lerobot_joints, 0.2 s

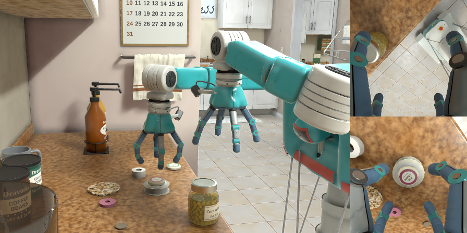R joints 101 4 -67 30 87 -94 -43, 569 25 87, 1 0 -100, 1 100 0, 76, tips 0 -45 123, 45 0 123, 0 45 123, -45 0 123. L joints 91 49 -57 105 -79 105 -13, 424 146 169, 0 0 -100, 0 -100 0, 126, tips 0 73 123, 73 0 123, 0 -73 123, -73 0 123. Torso joints 355. Camera 681 956 395, -16 -97 -20, -99 16 1
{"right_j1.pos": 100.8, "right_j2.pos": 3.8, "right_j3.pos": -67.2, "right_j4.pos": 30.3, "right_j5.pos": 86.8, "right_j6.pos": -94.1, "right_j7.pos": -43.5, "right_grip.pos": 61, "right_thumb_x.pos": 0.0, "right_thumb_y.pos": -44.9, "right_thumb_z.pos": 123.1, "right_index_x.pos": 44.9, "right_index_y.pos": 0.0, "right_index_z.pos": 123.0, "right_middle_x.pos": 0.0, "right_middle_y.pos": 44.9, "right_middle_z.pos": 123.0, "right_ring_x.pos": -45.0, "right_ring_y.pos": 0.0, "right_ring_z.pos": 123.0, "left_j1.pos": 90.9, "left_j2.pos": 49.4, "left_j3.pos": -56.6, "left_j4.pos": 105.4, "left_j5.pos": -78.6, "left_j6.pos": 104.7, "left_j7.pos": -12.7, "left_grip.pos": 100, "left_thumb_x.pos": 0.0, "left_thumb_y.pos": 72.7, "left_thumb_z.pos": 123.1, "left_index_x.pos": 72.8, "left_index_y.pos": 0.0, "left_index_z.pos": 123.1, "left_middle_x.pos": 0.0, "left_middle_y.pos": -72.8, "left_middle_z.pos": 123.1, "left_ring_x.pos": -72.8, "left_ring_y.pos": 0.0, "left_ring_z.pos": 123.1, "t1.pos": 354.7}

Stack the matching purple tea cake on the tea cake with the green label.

{"right_j1.pos": 99.6, "right_j2.pos": 2.1, "right_j3.pos": -67.5, "right_j4.pos": 27.9, "right_j5.pos": 86.0, "right_j6.pos": -92.6, "right_j7.pos": -44.6, "right_grip.pos": 53, "right_thumb_x.pos": 0.0, "right_thumb_y.pos": -39.9, "right_thumb_z.pos": 123.0, "right_index_x.pos": 40.7, "right_index_y.pos": 0.0, "right_index_z.pos": 123.0, "right_middle_x.pos": 0.0, "right_middle_y.pos": 40.7, "right_middle_z.pos": 123.0, "right_ring_x.pos": -40.7, "right_ring_y.pos": 0.0, "right_ring_z.pos": 123.0, "left_j1.pos": 90.9, "left_j2.pos": 49.4, "left_j3.pos": -56.6, "left_j4.pos": 105.4, "left_j5.pos": -78.6, "left_j6.pos": 104.7, "left_j7.pos": -12.7, "left_grip.pos": 100, "left_thumb_x.pos": 0.0, "left_thumb_y.pos": 72.7, "left_thumb_z.pos": 123.1, "left_index_x.pos": 72.8, "left_index_y.pos": 0.0, "left_index_z.pos": 123.1, "left_middle_x.pos": 0.0, "left_middle_y.pos": -72.8, "left_middle_z.pos": 123.1, "left_ring_x.pos": -72.8, "left_ring_y.pos": 0.0, "left_ring_z.pos": 123.1, "t1.pos": 354.6}
